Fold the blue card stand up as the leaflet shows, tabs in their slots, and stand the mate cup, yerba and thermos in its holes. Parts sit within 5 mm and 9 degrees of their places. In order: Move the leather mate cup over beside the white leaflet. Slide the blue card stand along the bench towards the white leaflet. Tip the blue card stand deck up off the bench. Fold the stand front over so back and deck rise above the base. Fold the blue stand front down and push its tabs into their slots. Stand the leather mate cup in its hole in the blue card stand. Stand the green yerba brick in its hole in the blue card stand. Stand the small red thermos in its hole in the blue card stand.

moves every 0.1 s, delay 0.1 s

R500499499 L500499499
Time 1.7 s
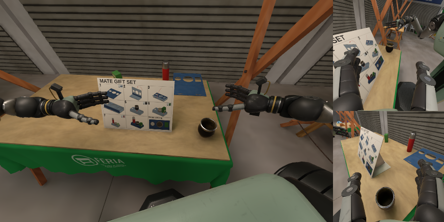C547 R565582341426534558562499579126t500425645i523574647m500574647r477574647e635597239 L436582328597517515517490402126t500576645i523426647m500426647r477426647e365582240 E486547

R500498499 L500497499
R500493499e500494501 L500493499e500494501
R500487499e500487500 L501488499e500488501
R500482499e500481500 L500482498e500482500
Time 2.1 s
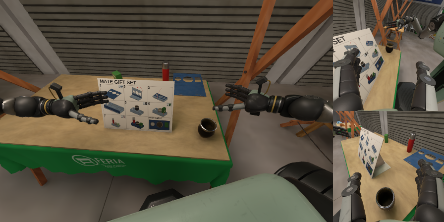C547 R565582341426534558562499579126t500425645i523574647m500574647r477574647e635598239 L436582328597517515517490402126t500576645i523426647m500426647r477426647e365583241 E486547

R500478498e501479501 L500478498e500480501
R500473499e502477504 L500473499e500478502
R500475499e501478503 L501475499e500478502
R500477499e500478501 L500477499e500479501
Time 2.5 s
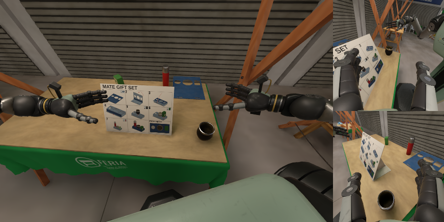C547 R565580341426535558562499579126t500425645i523574647m500574647r477574647e635597239 L436581328597517515517491402126t500576645i523426647m500426647r477426647e365583241 E486547

R500478499e500479500 L500479499e500479501
R500478499e500479500 L500479499e500479501
R501479499e500479500 L500479499e500479501
R501478499e500479500 L500478499e500479501
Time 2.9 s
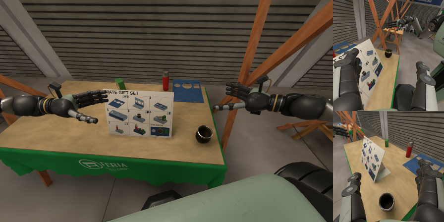C547 R565581341426534558562499579126t500425645i523574647m500574647r477574647e635597240 L436581328597517515517490402126t500576645i523426647m500426647r477426647e365583241 E486547

R500478499e500478500 L500478498e500479501
R500479499e500478500 L500479498e500479500
R500478498e500478500 L500478499e500479501
R500478498e500479501 L500478499e500479501
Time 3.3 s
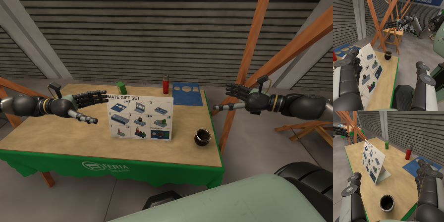C547 R565581341426534558562499579126t500425645i523574647m500574647r477574647e635596239 L436581328597517515517490402126t500576645i523426647m500426647r477426647e365582241 E486547

R500478499e500479501 L501478499e500479501
R500479499e500479501 L501479498e500479501
R500479499e500478500 L500479499e500479501
R500481499e500479499 L500481499e500480500
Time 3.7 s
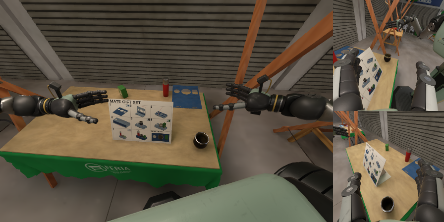C547 R565581341426535558562499579126t500425645i523574647m500574647r477574647e635598239 L436581328597517515516490402126t500576645i523426647m500426647r477426647e365583241 E486547

R500486499e499482497 L500486499e500482500
R500492499e499490498 L500492498e500489500
hold
hold
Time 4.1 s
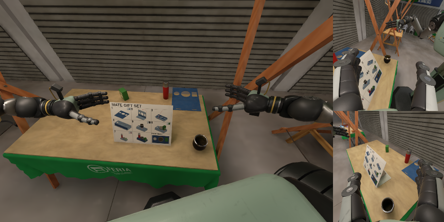C547 R565583341426534558562499579126t500425645i523574647m500574647r477574647e635597239 L436583328597517515516490402126t500576645i523426647m500426647r477426647e365582240 E486547

hold
hold
hold
B500500497
B502500486
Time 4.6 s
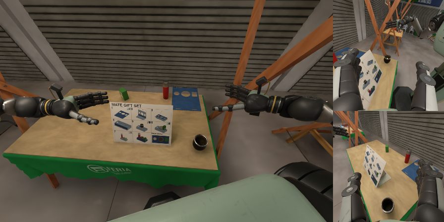C547 R565582341426534558562499579126t500425645i523574647m500574647r477574647e635597239 L436582328597517515516490402126t500576645i523426647m500426647r477426647e365582240 E486547

B504501469
B505501454
B506501443
B507500435
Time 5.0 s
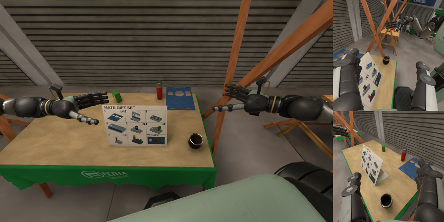C547 R565582341426535558562499579126t500425645i523574647m500574647r477574647e635597239 L436582328597517515517490402126t500576645i523426647m500426647r477426647e366582241 E486547

B508500432
R501499498 B507501436
B506501443
L499499498 B505501455
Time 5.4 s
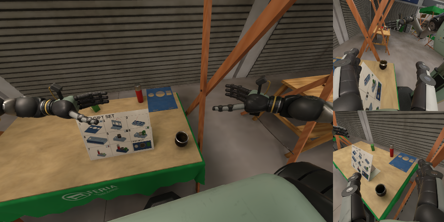C547 R565582341426534558562499579126t500425645i523574647m500574647r477574647e634597238 L436582328597517515516490402126t500576645i523426647m500426647r477426647e365582240 E486547

B503500470
B501500486
hold
hold
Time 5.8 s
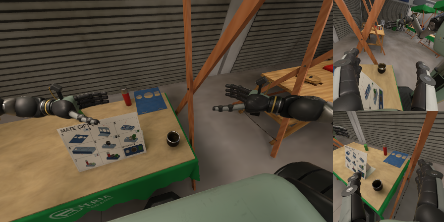C547 R565582341426534558562499579126t500425645i523574647m500574647r477574647e634597238 L436582328597517515516490402126t500576645i523426647m500426647r477426647e365582240 E486547

hold
hold
hold
hold
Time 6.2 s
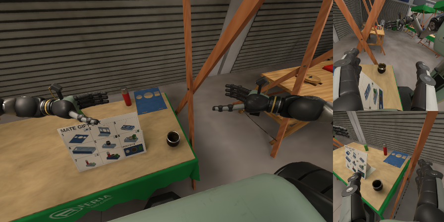C547 R565582341426534558562499579126t500425645i523574647m500574647r477574647e635597239 L436582328597517515517490402126t500576645i523426647m500426647r477426647e365582240 E486547

hold
E507502
E527508
E550515
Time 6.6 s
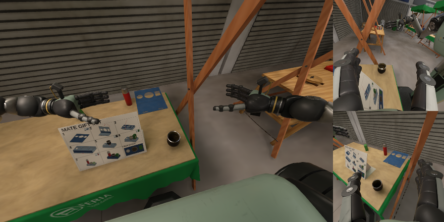C548 R569582339428534561564499576126t500425645i523574647m500574647r477574647e635597234 L439582330598517511513490401126t500576645i523426647m500426647r477426647e366582245 E488548

E562518
E552515
hold
hold
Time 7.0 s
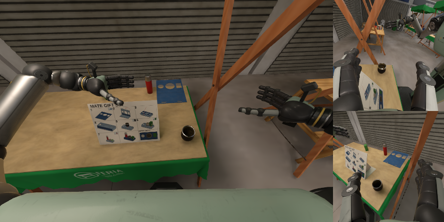C552 R591581323443534575579499561126t500425645i523574647m500574647r477574647e633595207 L462581342598517490492490401126t500576645i523426647m500426647r477426647e372581275 E500552

hold
hold
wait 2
L501500498
L508505497501500503500t500496500i500504500m500504500r500504500
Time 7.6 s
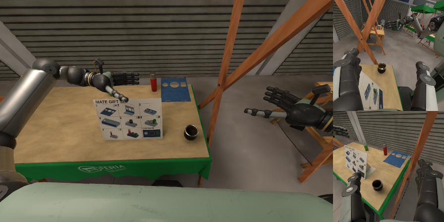C552 R593581321445534576581499559126t500425645i523574647m500574647r477574647e632595204 L465581343598517488489490401126t500576645i523426647m500426647r477426647e373581278 E502552

L518511496501500506500t500495500i500505500m500505500r500505500
L530518494502500510500t500495500i500505500m500505500r500505500
L539525492503500514500t500496500i500504500m500504500r500504500
L544528491503501516500t500496500i500505500m500505500r500505500
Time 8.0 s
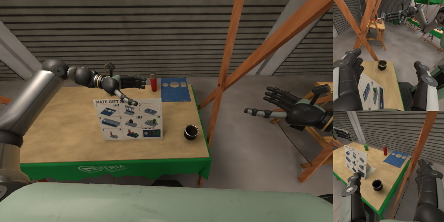C552 R593581321445535576581499559126t500425645i523574647m500574647r477574647e632595204 L475588342595528488490491401122t500571645i523431647m500431647r477431647e376582281 E502552

L545529492503501516500
L545530493503500516500t500497500
L543531493503500516500t500498501
L543532494504500516500t500492502i500504501m500504501r500504501
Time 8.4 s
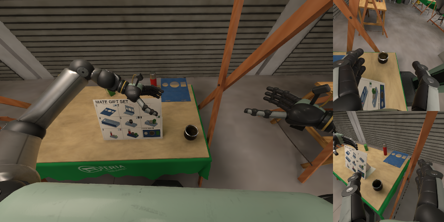C552 R593581321445535576581499559126t500425645i523574647m500574647r477574647e632595204 L494602339585551488491493401113t500567645i523436647m500436647r477436647e385585292 E502552

L542533495504500516500t500499500i500500499m500500499r500500499e531493530
L542534496503500516500t500497500i500502500m500502500r500502500e535491531
L540535497503500515500t500502498i500498499m500498499r500498499e539489531
L540537498503500515500t500502499e544489530
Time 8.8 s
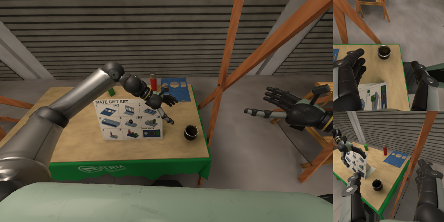C552 R593581321445534576581499559126t500425645i523574647m500574647r477574647e632595204 L513617337571570490491495401109t500563646i523438647m500438647r477438647e399584305 E502552

L539536500504500516500e550491527
L538537500504500516500i500499500m500499500r500499500
L538538500504500515500
L536538500503500515500
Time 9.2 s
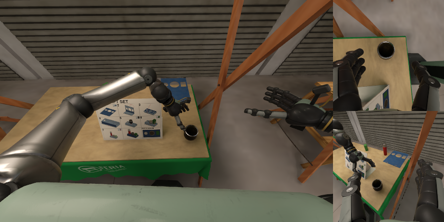C552 R593581321445535576581499559126t500425645i523574647m500574647r477574647e631595203 L530635337553585493491498400112t500565645i523436646m500436646r477436646e421581316 E502552

L533535501503500514500
L526528500503500511500
L516518500502500507500
L507508500501500504500
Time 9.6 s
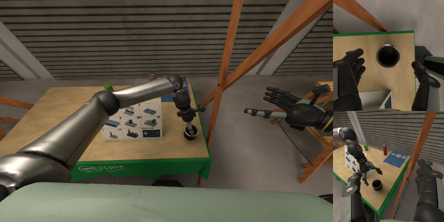C552 R593581321445534576581499559126t500425645i523574647m500574647r477574647e631595203 L542649338536593496491500400112t500565645i523436646m500436646r477436646e445580320 E502552

L501501499501500501500
hold
hold
hold
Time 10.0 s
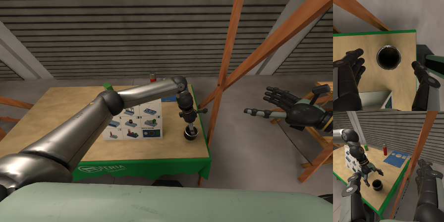C552 R593581321445534576581499559126t500425645i523574647m500574647r477574647e631595203 L544650338534594497491500400112t500565645i523436646m500436646r477436646e450579320 E502552

hold
hold
L499499498
hold
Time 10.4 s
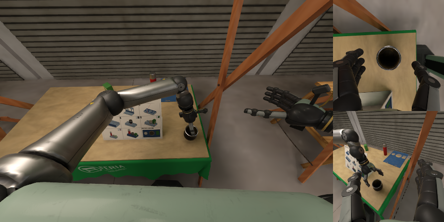C552 R593581321445534576581499559126t500425645i523574647m500574647r477574647e631595203 L544650338534594497491500400112t500565645i523436646m500436646r477436646e450580320 E502552

hold
hold
L500507499
L501516499
L501523499
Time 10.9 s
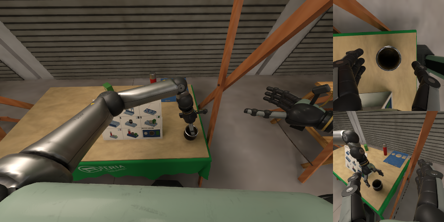C552 R593581321445534576581499559126t500425645i523574647m500574647r477574647e631595203 L544653338534594497491500400112t500565645i523436646m500436646r477436646e450580320 E502552

L500525500
L499527499
L499525499
L499522499e504507497
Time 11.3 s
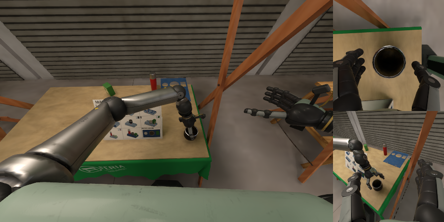C552 R593581321445534576581499559126t500425645i523574647m500574647r477574647e631595203 L544665338534594497490500400112t500565645i523436646m500436646r477436646e451587317 E502552

L499516499
L499508499
L500502499
hold
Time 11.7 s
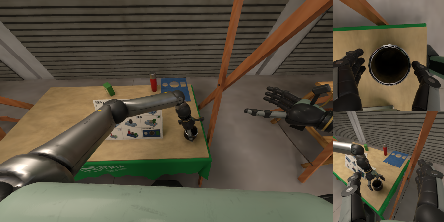C552 R593581321445534576581499559126t500425645i523574647m500574647r477574647e631595203 L544670338534594497491500400112t500565645i523436646m500436646r477436646e452588316 E502552

Lt500498500i500502500m500502500r500502500
Lt500495500i500506500m500506500r500506500
hold
Li500506500m500506500r500506500
Li500506500m500506500r500506500
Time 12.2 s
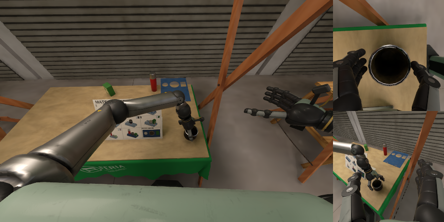C552 R593581321445534576581499559126t500425645i523574647m500574647r477574647e631595203 L545670338534594497491500400102t500561645i523441646m500441646r477441646e452588316 E502552

Lt500498499i500506500m500506500r500506500
Li500506500m500506500r500506500
Lt500497499i500506500m500506500r500506500
Lt500496500i500506500m500506500r500506500
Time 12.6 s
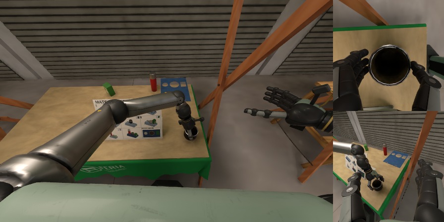C552 R593581321445534576581499559126t500425645i523574647m500574647r477574647e631595204 L545670338534594497491500400094t500559645i523448646m500448646r477448646e452588316 E502552

Lt500495500i500506500m500506500r500506500
Lt500495500i500506500m500506500r500506500
Lt500494500i500506500m500506500r500506500
Lt500494500i500506500m500506500r500506500
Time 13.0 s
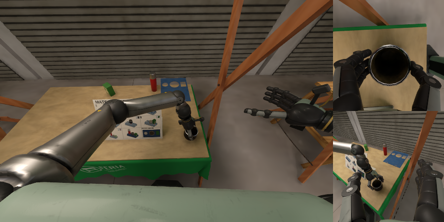C552 R593581321445534576581499559126t500425645i523574647m500574647r477574647e631595204 L545670338534594497491500400083t500555645i523455646m500455646r477455646e452588316 E502552

Lt500494500i500506500m500506500r500506500
Lt500494500i500505500m500505500r500505500
Lt500499500i500505500m500500501r500500501
Li500505500
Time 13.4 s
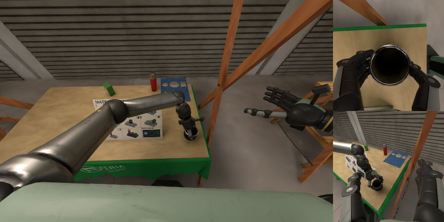C552 R593581321445534576581499559126t500425645i523574647m500574647r477574647e631595203 L545670338534594497491500400075t500550644i523461646m500458646r477458646e452588316 E502552

Li500505500
Li500500501
Lt500489500i500503500m500504499r500504499
Lt500480499i500507499m500509499r500509499
Lt500474498i500512498m500512499r500512499
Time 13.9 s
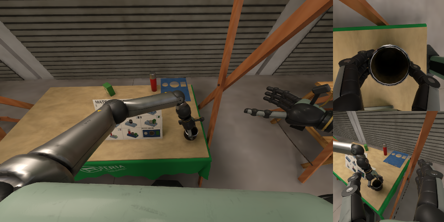C552 R593581321445534576581499559126t500425645i523574647m500574647r477574647e631595204 L545670338534594497491500400074t500549645i523463647m500457647r477458647e452588316 E502552

Li500513498m500513499r500513499
Lt500477497i500515497m500515498r500515498
Lm500516498
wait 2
L495491496
L490481491
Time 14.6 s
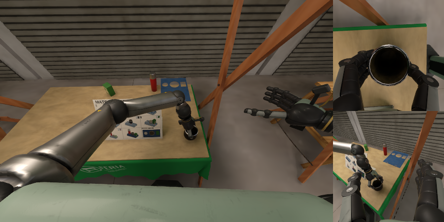C552 R593581321445534576581499559126t500425645i523574647m500574647r477574647e631595204 L545670338534594497491500400071t500545644i523463647m500457647r477458646e452588316 E502552

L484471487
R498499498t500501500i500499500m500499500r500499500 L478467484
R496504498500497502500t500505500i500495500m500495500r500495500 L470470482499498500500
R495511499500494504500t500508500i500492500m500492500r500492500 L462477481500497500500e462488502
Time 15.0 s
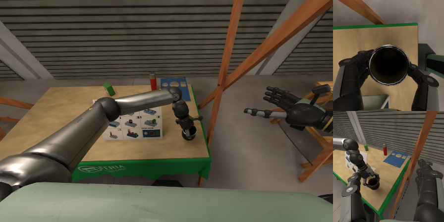C552 R593581321445534576581499559126t500425645i523573647m500573647r477573647e631595203 L538659333534594497491501400070t500545644i523463647m500457647r477459646e443586317 E502552

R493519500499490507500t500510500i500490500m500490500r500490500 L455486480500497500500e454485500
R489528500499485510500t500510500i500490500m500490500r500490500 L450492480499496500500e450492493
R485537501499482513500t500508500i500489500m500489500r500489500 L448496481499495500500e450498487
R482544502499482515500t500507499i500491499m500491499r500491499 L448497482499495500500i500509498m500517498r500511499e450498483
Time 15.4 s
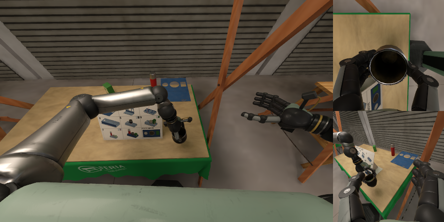C552 R589589321431528566570508571109t500435646i523562647m500562647r477562647e631596204 L520653325534594499496500400070t500545644i523467646m500457647r477460646e423582316 E502552

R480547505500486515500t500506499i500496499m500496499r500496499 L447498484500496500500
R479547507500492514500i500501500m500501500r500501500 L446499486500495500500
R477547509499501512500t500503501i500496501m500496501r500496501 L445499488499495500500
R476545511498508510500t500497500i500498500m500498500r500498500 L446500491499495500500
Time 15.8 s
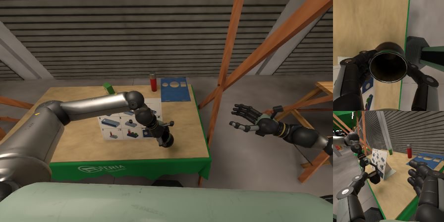C552 R581609323414510550551522583095t500442645i523555646m500555646r477555646e631599210 L497652318534594502504501400070t500545644i523467646m500457647r477460646e400581306 E502552

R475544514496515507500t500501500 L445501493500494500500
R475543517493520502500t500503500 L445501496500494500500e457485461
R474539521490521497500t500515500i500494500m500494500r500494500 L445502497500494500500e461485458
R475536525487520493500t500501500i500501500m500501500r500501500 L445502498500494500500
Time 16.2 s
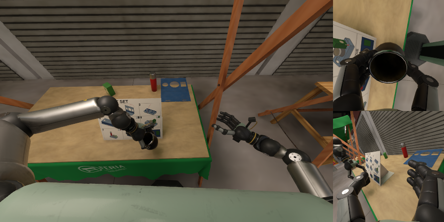C552 R571629330424505565563532571092t500443645i523553647m500553647r477553647e618614207 L474652316534594505513500401070t500544644i523467646m500457647r477460646e380577290 E502552

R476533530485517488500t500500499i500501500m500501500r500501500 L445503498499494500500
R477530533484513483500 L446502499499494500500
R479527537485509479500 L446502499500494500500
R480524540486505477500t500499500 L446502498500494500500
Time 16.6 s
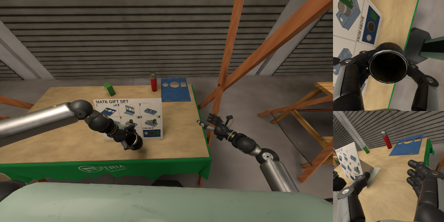C552 R560645343444531577582532547088t500446645i523552647m500552647r477552647e609623213 L450654316534594507522500402070t500544644i523467646m500457647r477460646e367569271 E502552

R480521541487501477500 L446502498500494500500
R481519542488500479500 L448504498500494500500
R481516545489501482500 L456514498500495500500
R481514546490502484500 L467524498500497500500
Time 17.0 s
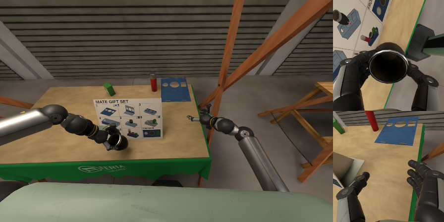C552 R551656361462561570591512540089t500445645i523552647m500552647r477552647e605627241 L427655315533594510531500405070t500544644i523467646m500457647r477460646e360560254 E502552

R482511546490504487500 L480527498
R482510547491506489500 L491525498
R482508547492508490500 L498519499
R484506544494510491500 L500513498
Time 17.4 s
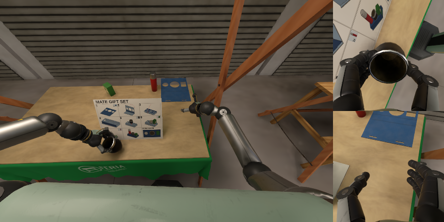C552 R543662382479576561594498535089t500445645i523552647m500552647r477552647e592626269 L417667314533594511533499406070t500544644i523467646m500457647r477460646e360560252 E502552

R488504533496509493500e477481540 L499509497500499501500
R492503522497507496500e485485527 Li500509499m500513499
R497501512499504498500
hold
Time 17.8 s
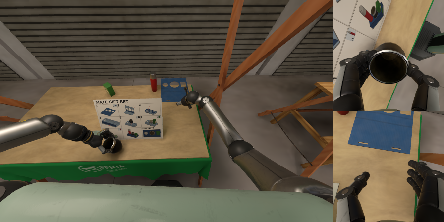C552 R537665398495582556597490524089t500445645i523552647m500552647r477552647e581618287 L416668315533594511534500406070t500544644i523467646m500458647r477461646e359561253 E502552

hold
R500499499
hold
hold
